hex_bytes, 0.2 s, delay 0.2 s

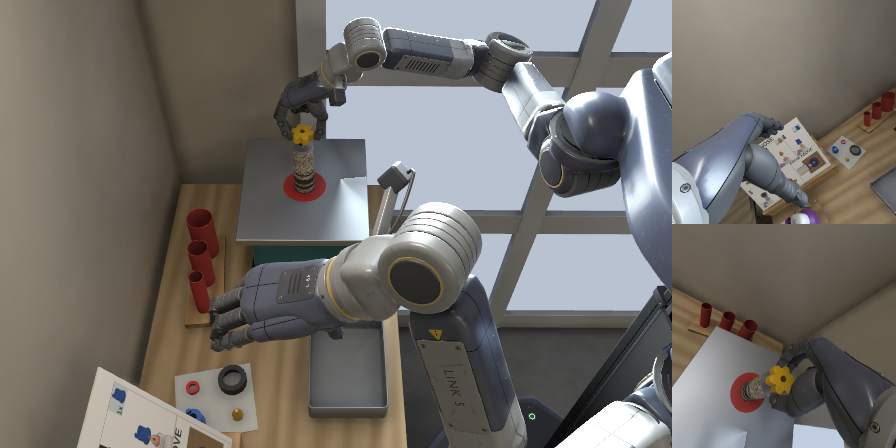R -57 840 929, 1 100 0, -98 1 20, 37, tips 15 19 124, 25 70 125, 6 71 125, -10 40 59, -21 40 54. L -52 585 349, -10 99 13, 99 11 -11, 96, tips 15 12 123, 21 -106 124, 4 -106 125, -13 -107 122, -28 -104 102. Base. Camera 1163, 1 77 64, 100 -1 0

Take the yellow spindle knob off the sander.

7FD8067FE80C80C377C658008008008008008008008008007FB80B7F27FB80F7EF8047FD802800800800000800800800800800800800800800800800800800800800800800800
